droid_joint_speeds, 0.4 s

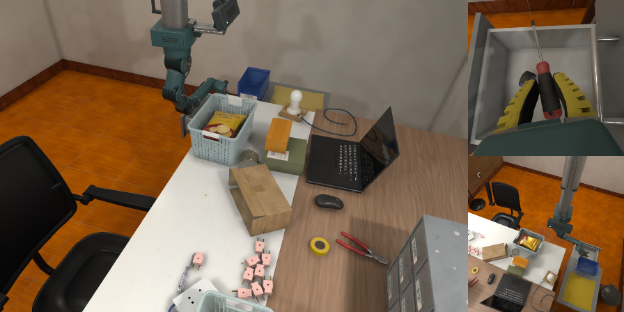R joints -73 -21 44 74 12 -63 153, 152 435 193, -1 59 -81, 99 11 6, 28. Torso joints 25. Base. Camera 509 -1511 1439, -10 75 -66, 98 17 4

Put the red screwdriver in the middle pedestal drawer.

[-0.01, 0.39, -0.50, -0.60, 0.12, 0.70, -0.20, 0.81, 0.000, 0.000, 0.000, 0.000]
